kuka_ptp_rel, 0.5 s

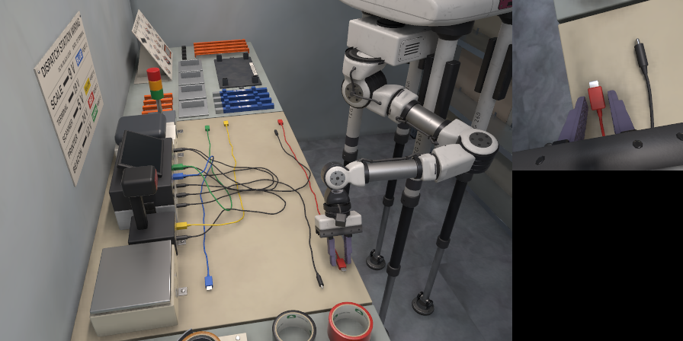R joints -107 81 104 133 -49 -89 -99, 535 305 835, 15 41 -90, 94 -34 0, 30. Torso joints 655. Base. Camera 1072 865 1649, -38 -72 -57, -88 48 -2

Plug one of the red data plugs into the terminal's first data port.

PTP_REL {A1 0.05, A2 0.18, A3 0.01, A4 0.07, A5 -0.04, A6 0.05, A7 -0.16}
GRIP(0.0)
